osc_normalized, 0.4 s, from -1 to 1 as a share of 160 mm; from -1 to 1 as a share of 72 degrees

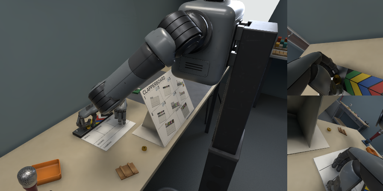R 427 -14 20, 0 0 -100, -50 87 0, 34, tips 17 21 123, 26 73 125, 6 72 124, -13 40 66. L 537 143 37, 0 1 -100, -62 -78 0, 30, tips 17 -23 124, 26 -70 125, 6 -69 125, -13 -40 66. Base. Camera -115 779 711, 41 -77 -49, -87 -49 4

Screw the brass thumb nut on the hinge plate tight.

[0.000, 0.000, 0.000, 0.000, 0.000, 0.000, 0.27, 0.000, 0.000, 0.000, 0.000, 0.000, 0.000, 0.000, 0.000, 0.000, 0.000, 0.000, 0.000, 0.006, 0.002, -0.002, 0.000, 0.000, 0.000, 0.67, 0.000, -0.021, -0.002, -0.009, 0.033, 0.000, 0.000, 0.038, 0.000, 0.000, 0.000, 0.000, 0.000, 0.000, 0.000]
